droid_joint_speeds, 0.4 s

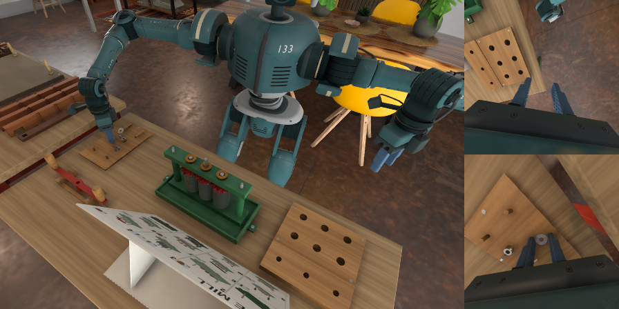R joints 72 90 -90 104 -95 72 54, 353 -487 820, 1 -1 -100, -63 -77 0, 26. L joints 100 90 -77 125 103 -108 -93, 308 385 1030, 1 0 -100, -77 64 -1, 41. Torso joints 355. Base. Camera 846 181 1475, -66 -24 -72, -38 92 5

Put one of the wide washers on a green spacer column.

[0.01, 0.01, 0.01, 0.01, 0.01, 0.02, 0.00, 1.00, 0.00, 0.00, 0.00, 0.00, 0.00, 0.00, 0.00, 0.63, 0.000, 0.000, 0.000, 0.000]
